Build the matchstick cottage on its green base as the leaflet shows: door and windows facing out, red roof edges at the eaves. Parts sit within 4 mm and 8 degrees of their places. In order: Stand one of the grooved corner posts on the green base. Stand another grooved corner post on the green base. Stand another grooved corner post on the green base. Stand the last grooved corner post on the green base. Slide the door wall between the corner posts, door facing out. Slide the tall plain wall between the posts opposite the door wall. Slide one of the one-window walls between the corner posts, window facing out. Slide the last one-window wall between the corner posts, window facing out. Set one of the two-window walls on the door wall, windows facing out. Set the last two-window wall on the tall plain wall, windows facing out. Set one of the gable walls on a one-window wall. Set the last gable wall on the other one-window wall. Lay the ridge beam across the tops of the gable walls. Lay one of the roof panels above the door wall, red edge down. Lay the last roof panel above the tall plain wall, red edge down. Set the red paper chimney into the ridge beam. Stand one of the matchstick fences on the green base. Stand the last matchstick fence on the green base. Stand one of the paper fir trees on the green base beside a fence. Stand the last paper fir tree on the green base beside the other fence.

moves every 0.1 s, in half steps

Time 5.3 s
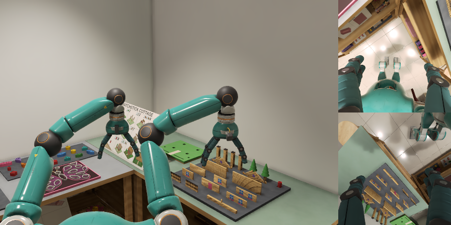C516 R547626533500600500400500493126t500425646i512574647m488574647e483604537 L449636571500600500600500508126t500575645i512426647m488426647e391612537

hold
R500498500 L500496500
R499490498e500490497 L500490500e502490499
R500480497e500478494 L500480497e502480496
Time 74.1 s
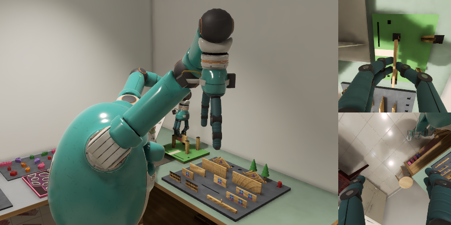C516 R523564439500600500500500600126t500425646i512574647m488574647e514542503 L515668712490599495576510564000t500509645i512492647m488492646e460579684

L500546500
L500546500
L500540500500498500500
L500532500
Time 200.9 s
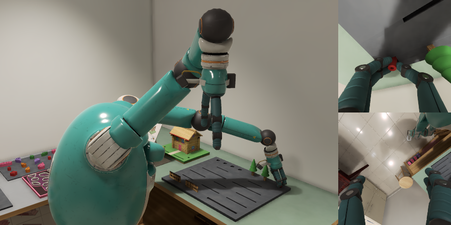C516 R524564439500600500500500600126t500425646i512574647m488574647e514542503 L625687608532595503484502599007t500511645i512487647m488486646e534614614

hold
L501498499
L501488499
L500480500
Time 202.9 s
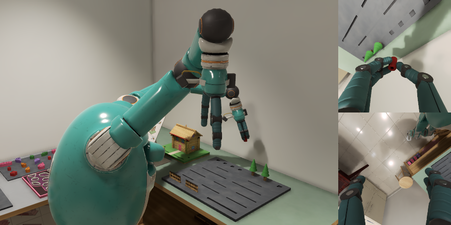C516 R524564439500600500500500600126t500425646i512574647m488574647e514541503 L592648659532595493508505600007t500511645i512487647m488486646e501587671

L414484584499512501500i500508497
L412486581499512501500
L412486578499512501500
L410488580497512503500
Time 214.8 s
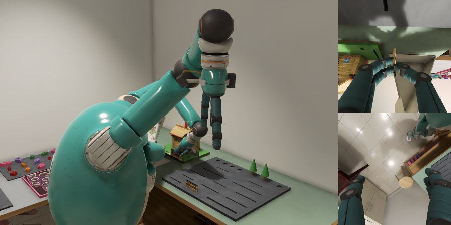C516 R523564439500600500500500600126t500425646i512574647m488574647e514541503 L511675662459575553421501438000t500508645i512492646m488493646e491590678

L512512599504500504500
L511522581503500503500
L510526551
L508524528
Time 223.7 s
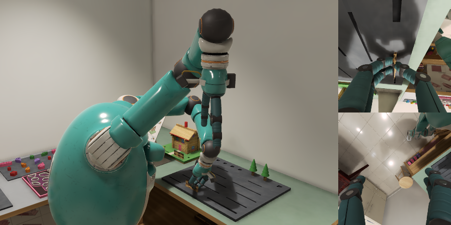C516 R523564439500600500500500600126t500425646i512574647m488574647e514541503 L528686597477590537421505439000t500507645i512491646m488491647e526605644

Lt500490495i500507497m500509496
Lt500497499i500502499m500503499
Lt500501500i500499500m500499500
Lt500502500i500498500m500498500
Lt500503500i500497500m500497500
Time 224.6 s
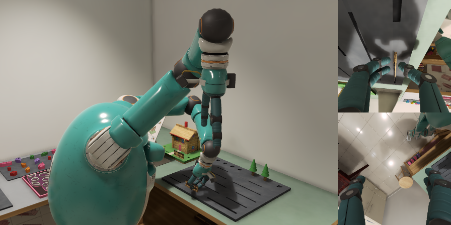C516 R524564439500600500500500600126t500425646i512574647m488574647e514541503 L528686597477590537421505439016t500517646i512483647m488483647e526605644

hold
hold
hold
L501498499
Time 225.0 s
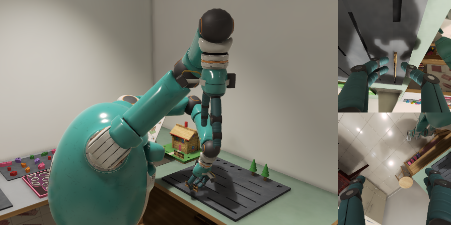C516 R523564439500600500500500600126t500425646i512574647m488574647e514541503 L528686597477590537421505439025t500522646i512479647m488479646e526605644

L504486493
L507470487500498500500
L507464487500492500500
L506466492500482500500
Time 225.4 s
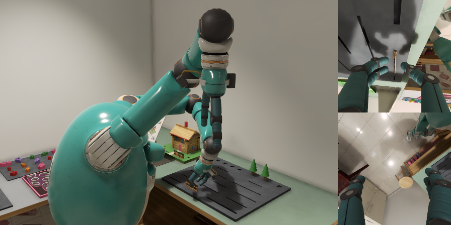C516 R523564439500600500500500600126t500425646i512574647m488574647e514541503 L529681595476590536423505437026t500522646i512479647m488479646e527603643

L503474500500464500500
L500480506501446499500
L497486511501432499500
L494490514500424500500
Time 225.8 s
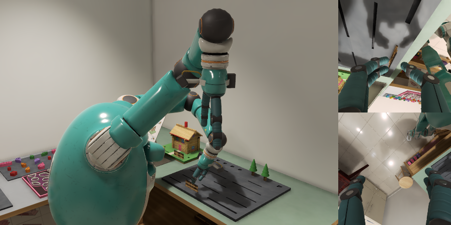C516 R524564439500600500500500600126t500425646i512574647m488574647e514541503 L529676596465590526450506413026t500522646i512479647m488479646e524601648

L493492515500422500500
L491494517500422500500e462488550
L491494517500422500500
L491496520501420501500
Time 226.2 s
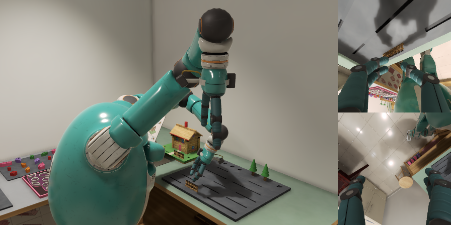C516 R523564439500600500500500600126t500425646i512574647m488574647e514541503 L527674599457590503507506400026t500522646i512479647m488479646e516599659

L490498518501420501500
L490498518501420501500
L488496517500422500500
L487496518500422500500
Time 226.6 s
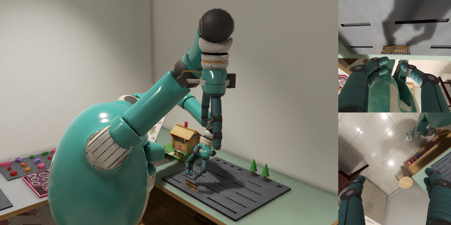C516 R524564439500600500500500600126t500425646i512574647m488574647e514541503 L525674602462590478561507421026t500522646i512479647m488479646e504597670

L487498518501422501500e432472545
L488500517501420501500e431470538
L488500517500420500500e427472534
L488498517500420500500e424470531
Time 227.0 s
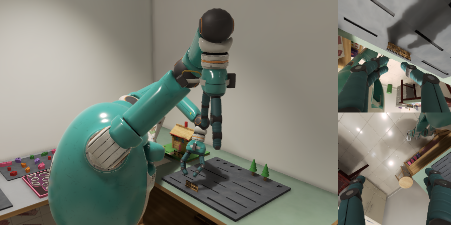C516 R523564439500600500500500600126t500425646i512574647m488574647e513541503 L523673605480590461595507468026t500522646i512479647m488479646e488591679

L485502517500422503500
L487500515501422501500
L487502515500422500500
L486504514499424501500
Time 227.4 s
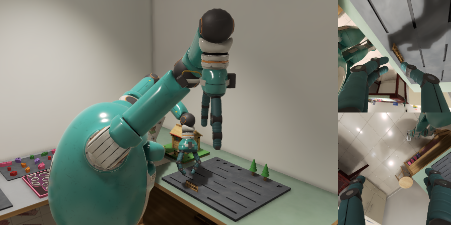C516 R524564439500600500500500600126t500425646i512574647m488574647e514541503 L520674608504590456596508526026t500522646i512479647m488479646e474585683

L488508511499434501500
L491512508500446500500
L497518503500466500500
L502522496500482500500
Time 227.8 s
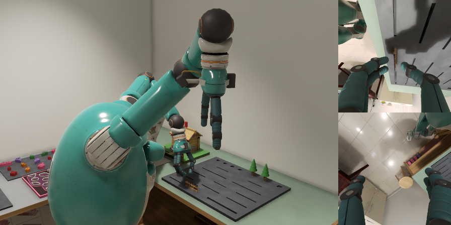C516 R523564439500600500500500600126t500425646i512574647m488574647e514541503 L519676610520590460579509560026t500522646i512479647m488479646e469584684

L502516496
hold
hold
hold
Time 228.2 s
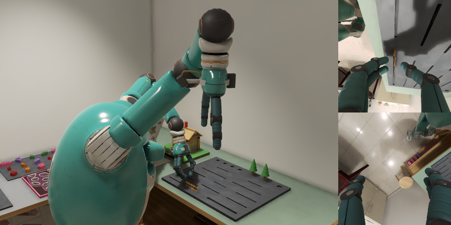C516 R523564439500600500500500600126t500425646i512574647m488574647e514541503 L519678610521590461578509562026t500522646i512479647m488479646e470586684

L503516492501500499500t500494500i500505500m500505500
L506532486502500496500
L506536483t500494500i500505500
L506530486t500494500i500505500m500505500
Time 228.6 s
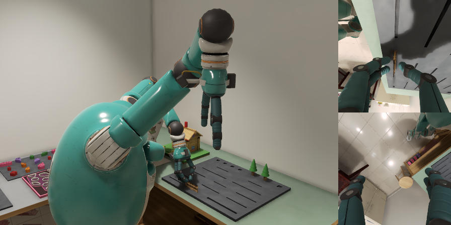C516 R524564439500600500500500600126t500425646i512574647m488574647e514541503 L520683607522589461578508562016t500516646i512484647m488483646e474590684

L506518492t500494500i500505500m500505500e521512496
Lt500494500i500505500m500505500
Lt500494500i500505500m500505500
L500498500t500494500i500505500m500505500
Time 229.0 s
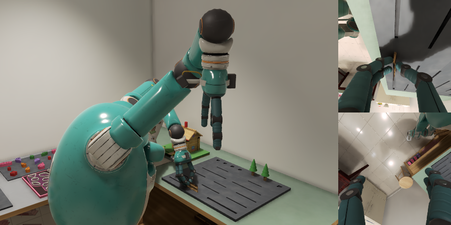C516 R524565439500600500500500600126t500425646i512574647m488574647e514542503 L520686606522589461578507562005t500510646i512488647m488488647e477592683

Li500505500m500505500
Lt500497498i500502499m500502499
Lt500492496i500506497m500505498
Lt500488493i500509495m500508496
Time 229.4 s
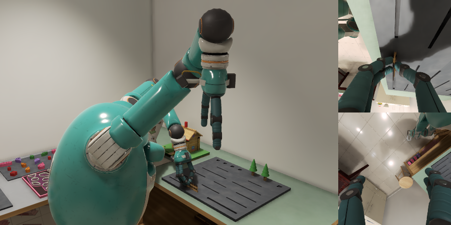C516 R524564439500600500500500600126t500425646i512574647m488574647e514542503 L520686606523589461578507563000t500507646i512491647m488490647e477592683

Lt500487493i500510495m500509495
Lt500487494i500510496m500510496
hold
L500494500499502501500
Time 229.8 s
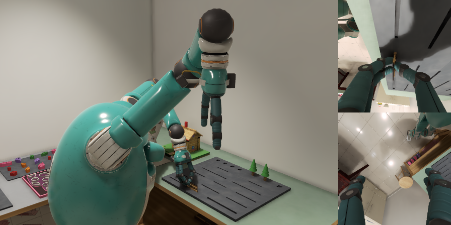C516 R523564439500600500500500600126t500425646i512574647m488574647e514542503 L520685606522589461578508562000t500507645i512491646m488490646e477592683

L501488501497502506500
L501484501497500506500
L501480501496500504500
L501476501497500503500
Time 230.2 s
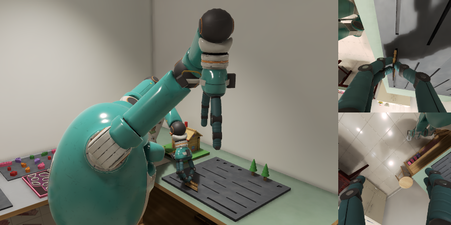C516 R524564439500600500500500600126t500425646i512574647m488574647e514542503 L521682607519589459578512562000t500507645i512491647m488490646e476589683

L501472507
L502468526
L502466548
L502470575499500499500
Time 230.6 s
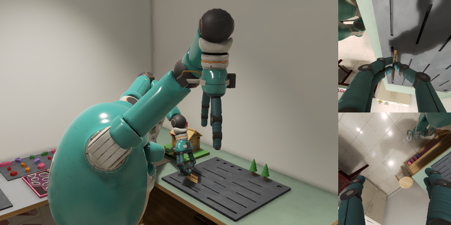C516 R524564439500600500500500600126t500425646i512574647m488574647e514542503 L521675614519589459578512562000t500507645i512491647m488490646e469583684

L505476598
L504484612499500499500
L504488615496500498500
L501490617
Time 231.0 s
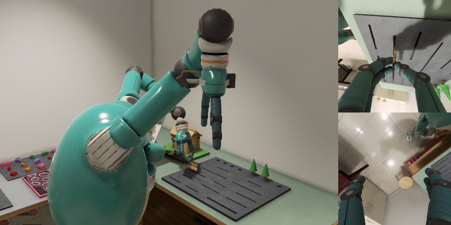C516 R523564439500600500500500600126t500425646i512574647m488574647e514542503 L522672635520588458577512562000t500507645i512491647m488490646e455576683

L498490617497502497500
L490490617499502496500
L480492616499500496500e468496498
L467494611497500497500
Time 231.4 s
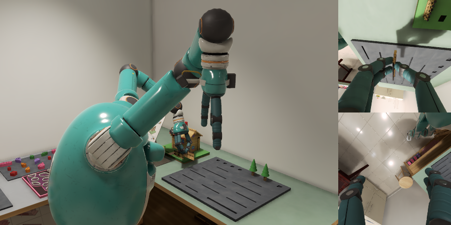C516 R523564439500600500500500600126t500425646i512574647m488574647e514541503 L519669663523587456578511562000t500507645i512491647m488490646e448573682

L459494608497502497500
L445498605499502499500
L438496600499500496500
L430498594
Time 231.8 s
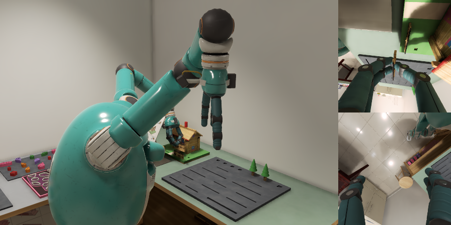C516 R524564439500600500500500600126t500425646i512574647m488574647e514541503 L508669685525585454578510562000t500507645i512491647m488490646e443573681

L423500590499500499500
L419502588499500499500e489510500
L420502587499500496500
L423508587497500497500
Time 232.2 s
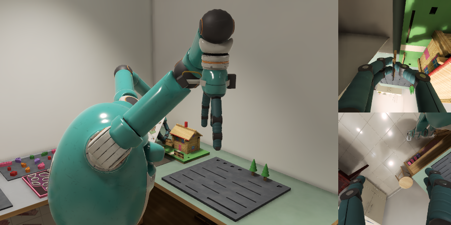C516 R524564439500600500500500600126t500425646i512574647m488574647e514542503 L490669704527584453578510562000t500507645i512491647m488490646e441574681

L434516582e556522516
L469536563501502499500e579532519
L503554538501502499500
L518554516
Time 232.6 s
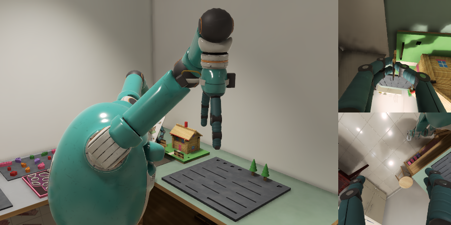C516 R524564439500600500500500600126t500425646i512574647m488574647e514541503 L485677716527584452579509561000t500507645i512491647m488490646e455581685

L518538505
L508520500
hold
L500500500
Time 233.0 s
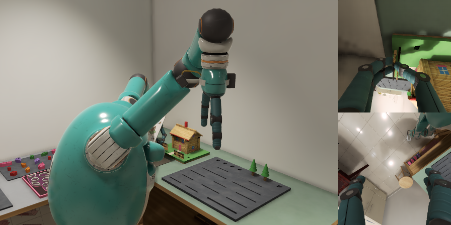C516 R523564439500600500500500600126t500425646i512574647m488574647e514541503 L487681716527584453579509561000t500507645i512491647m488490646e459586686

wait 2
L500500500
L501500501
L506502506500498500500
L507504507499498499500
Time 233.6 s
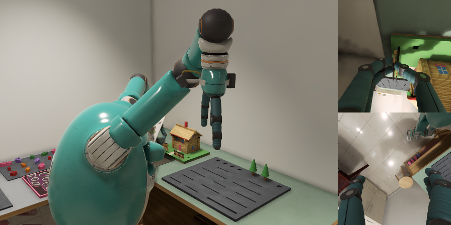C516 R523564439500600500500500600126t500425646i512574647m488574647e514541503 L488681716527584453578509562000t500507645i512491647m488490646e460586686

L507504507
L507504507
L503506503
L500508500
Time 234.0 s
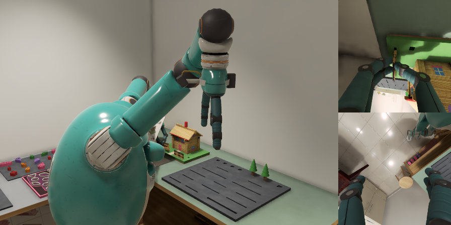C516 R524564439500600500500500600126t500425646i512574647m488574647e514541503 L489682718528583452578509562000t500507645i512491647m488490646e462589686

L500508500
L500506500
L499506501
L499506501
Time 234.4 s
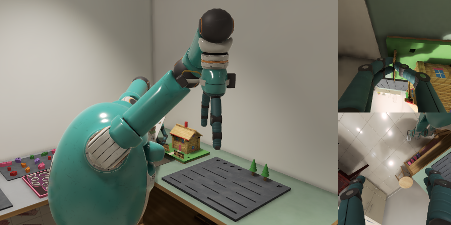C516 R524564439500600500500500600126t500425646i512574647m488574647e514541503 L488683718528583452578509562000t500507645i512491647m488490646e462590686

L498506504
L498504504503500503500
L500504500507500507500
L503504497510498507500
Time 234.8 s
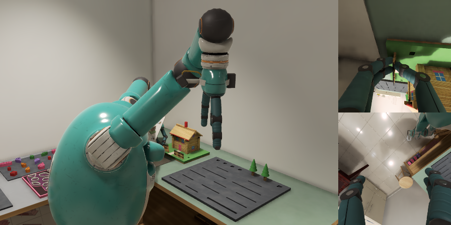C516 R524564439500600500500500600126t500425646i512574647m488574647e514541503 L488685718527584453578510562000t500507645i512491647m488490646e462590686

L504504496510500507500
L503504497508500506500
L503506497507500504500
L501506499504500504500
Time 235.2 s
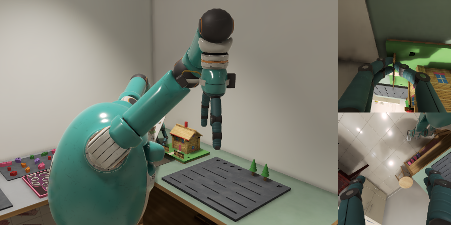C516 R523564439500600500500500600126t500425646i512574647m488574647e514541503 L489686717522589460577509563000t500507645i512491647m488490646e460586686

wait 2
Lt500491496i500508497m500508497
Lt500497499i500503499m500503499
Lt500501500i500499500m500499500
Lt500502500i500498500m500498500
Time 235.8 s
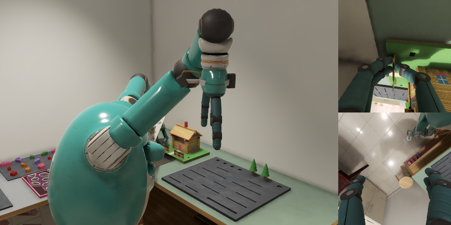C516 R523564439500600500500500600126t500425646i512574647m488574647e514541503 L489686717521589460577510563001t500508646i512490647m488489647e460586686

Lt500503500i500497500m500497500
Lt500504500i500496500m500496500
Lt500514500i500489500m500488500
Lt500521500i500481500m500481500
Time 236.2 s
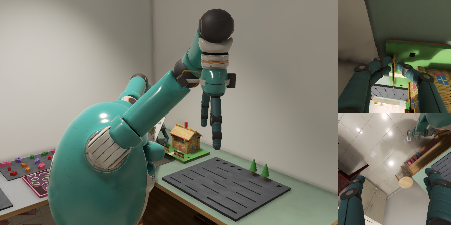C516 R523564439500600500500500600126t500425646i512574647m488574647e514541503 L489686717521589460577510563017t500517646i512483647m488482647e460586686

Lt500521500i500482500m500482500
hold
Lm500495500
hold
hold
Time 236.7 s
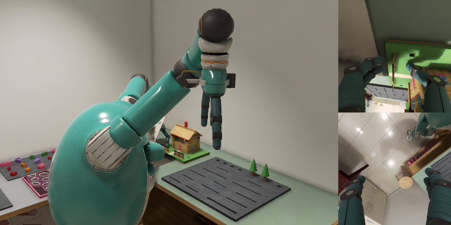C516 R523564439500600500500500600126t500425646i512574647m488574647e514541503 L489686717521589460577510563049t500534646i512468647m488467647e460586686

hold
L500498500
L496486504
L490470510
L478448512
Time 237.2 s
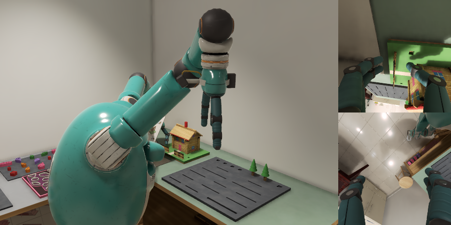C516 R524564439500600500500500600126t500425646i512574647m488574647e514541503 L487682719521589460577510563050t500534646i512467647m488467647e459584685

L470428509
L475414491503502500500
L489412469
L523436440503504500500e444444473
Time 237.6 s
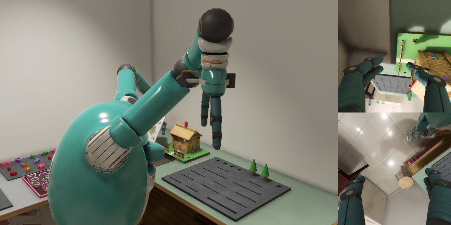C516 R523564439500600500500500600126t500425646i512574647m488574647e514541503 L484664715521590462578508562050t500534646i512467647m488467647e445573682

L557466418503506500500
L579488409501508501500
L584496412501508499500
L588500416501506499500
